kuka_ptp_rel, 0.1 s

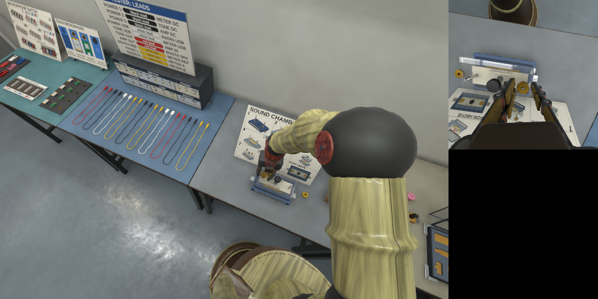R joints -38 15 42 99 -1 25 -166, 412 295 115, 0 -1 -100, -42 91 -1, 37. Torso joints 314. Base. Camera 28 236 986, 38 29 -88, 61 -79 0

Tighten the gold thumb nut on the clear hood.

PTP_REL {A1 0.07, A2 -0.34, A3 0.19, A4 0.32, A5 -0.09, A6 -0.57, A7 0.14}
GRIP(16.1)
